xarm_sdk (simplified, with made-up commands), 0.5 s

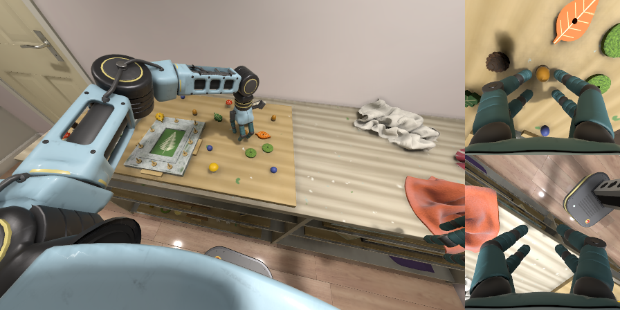R 312 -401 969, 0 0 -100, -68 74 0, 42, tips 19 -29 131, 19 29 131, -19 29 131, -19 -29 131. L 569 129 880, 0 0 -100, -72 -69 0, 32, tips 19 24 131, 19 -24 131, -19 -24 131, -19 24 131. Base. Head 18 53. Camera 123 21 1342, 57 19 -80, 31 -95 0
right.set_servo_cartesian([312.4, -400.9, 969.2, 179.9, 0.0, -137.4])
right.set_gripper_position(319)
right.move_thumb(18.6, -29.1, 131.1)
right.move_index(18.6, 29.0, 131.2)
right.move_middle(-18.6, 29.0, 131.2)
right.move_ring(-18.6, -29.0, 131.2)
left.set_servo_cartesian([568.9, 128.8, 880.1, -179.8, 0.0, -46.4])
left.set_gripper_position(242)
left.move_thumb(18.7, 24.3, 131.2)
left.move_index(18.6, -23.7, 130.9)
left.move_middle(-18.6, -23.7, 130.7)
left.move_ring(-18.6, 23.7, 130.8)
base.move(0.0, 0.0, 0.0)
head.move(18.0, 53.2)

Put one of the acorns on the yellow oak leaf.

right.set_servo_cartesian([312.5, -400.9, 969.2, 179.9, -0.1, -137.4])
right.set_gripper_position(323)
right.move_thumb(18.6, -29.7, 131.2)
right.move_index(18.6, 29.3, 131.4)
right.move_middle(-18.6, 29.3, 131.4)
right.move_ring(-18.6, -29.3, 131.4)
left.set_servo_cartesian([568.7, 128.9, 880.2, -179.8, 0.0, -46.4])
left.set_gripper_position(21)
left.move_thumb(18.7, 14.7, 131.2)
left.move_index(18.6, -14.0, 131.0)
left.move_middle(-18.6, -13.7, 130.7)
left.move_ring(-18.6, 14.2, 130.9)
